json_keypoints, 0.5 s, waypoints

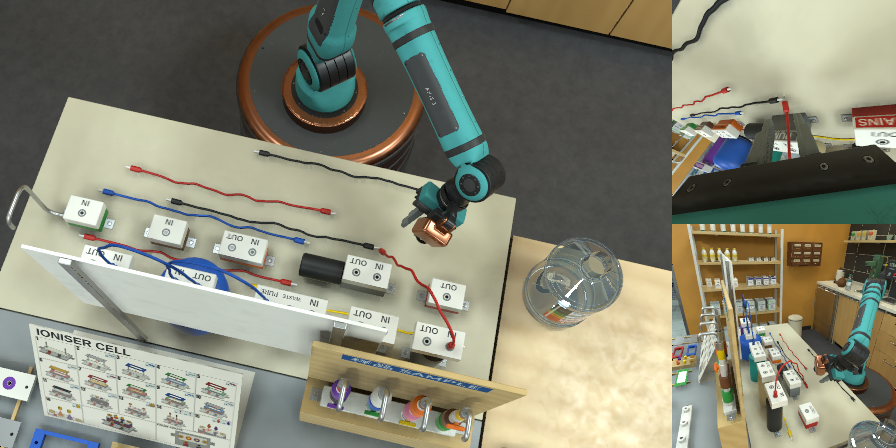R 502 415 889, 39 -38 -84, 5 92 -39, 27. Base. Camera 1116 418 2494, -32 -10 -94, -43 90 5
{"arm": {"points": [455.1, 459.9, 990.5, 500.4, 393.1, 898.6, 502.9, 436.7, 880.3]}, "base": [0.0, 0.0, 0.000]}

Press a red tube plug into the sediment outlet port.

{"arm": {"points": [458.6, 453.3, 976.2, 500.0, 384.4, 884.0, 502.5, 427.7, 864.9]}, "base": [-0.1, 0.0, 0.000]}
